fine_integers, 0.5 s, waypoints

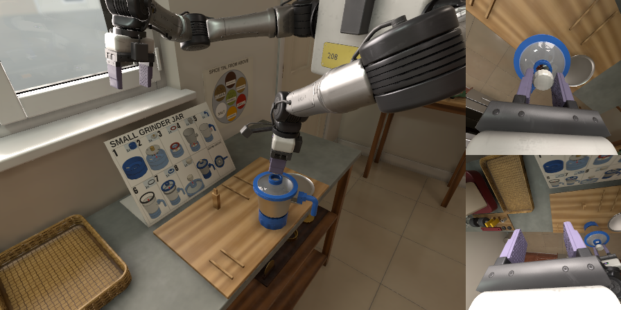R 642 -210 460, 21 1 -98, -94 -29 -20, 66. L 353 10 225, 11 -10 -99, -68 -74 0, 35. Base. Camera 776 465 645, -44 -72 -53, -84 54 -3
64151,-21002,46016,-24077,17900,-2441,6585,35294,1031,22534,28696,-11155,2160,3463,0,0,0

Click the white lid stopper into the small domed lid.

64162,-20980,46022,-24076,17897,-2443,6542,35294,1031,21334,28559,-11369,2082,66,27,-1,5
